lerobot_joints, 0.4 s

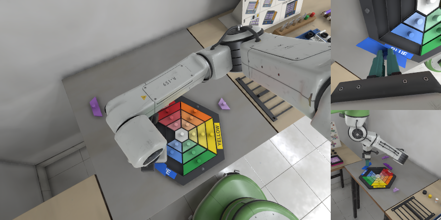R joints 47 57 -110 126 -128 95 127, 565 136 79, 0 0 -100, -68 -74 -1, 12. Torso joints 530. Base. Head -45 66. Camera 484 153 607, 29 -29 -91, -71 -71 0
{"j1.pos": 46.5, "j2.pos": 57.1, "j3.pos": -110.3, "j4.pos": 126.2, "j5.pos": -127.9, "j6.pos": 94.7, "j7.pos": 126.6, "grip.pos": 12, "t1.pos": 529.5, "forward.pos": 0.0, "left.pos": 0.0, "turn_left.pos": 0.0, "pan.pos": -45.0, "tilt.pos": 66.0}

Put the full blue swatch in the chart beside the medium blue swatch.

{"j1.pos": 53.1, "j2.pos": 60.1, "j3.pos": -120.6, "j4.pos": 130.7, "j5.pos": -131.8, "j6.pos": 89.3, "j7.pos": 121.8, "grip.pos": 0, "t1.pos": 529.5, "forward.pos": 0.2, "left.pos": -0.1, "turn_left.pos": 0.0, "pan.pos": -45.0, "tilt.pos": 65.9}
